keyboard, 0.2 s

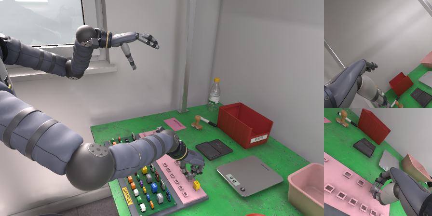R 127 619 656, 3 100 1, 91 -3 42, 11, tips 15 34 124, 24 60 125, 6 60 125, -10 40 63, -21 39 57. L -58 230 867, 66 74 13, -73 67 -15, 96, tips 15 12 123, 21 -106 124, 4 -106 125, -13 -107 122, -28 -104 102. Base. Camera 1421, 1 46 89, 100 -3 0

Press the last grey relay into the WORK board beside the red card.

R> r2 x11 thumb -1 1 1 index 0 -2 0 middle 0 -1 0 ring 0 1 -2 little 0 1 -2
